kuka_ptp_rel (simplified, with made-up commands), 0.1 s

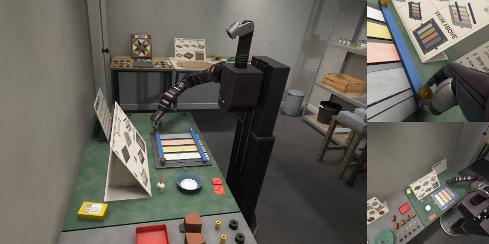R joints 39 59 -65 117 42 -51 30, 440 -156 46, -1 0 -100, 85 53 -1, 12, tips 9 22 104, 13 55 105, 5 38 52, -9 35 47, -18 35 43. Torso joints 691. Base. Camera 589 1110 765, -21 -86 -46, -98 20 7

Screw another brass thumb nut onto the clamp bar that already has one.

PTP_REL {A1 -1.48, A2 -1.89, A3 1.26, A4 1.09, A5 -4.48, A6 -5.73, A7 7.31}
GRIP(0.0)
SET_thumb({thumb_x 1.6, thumb_y 0.0, thumb_z -0.1})
SET_index({index_x 0.2, index_y 1.0, index_z 0.4})
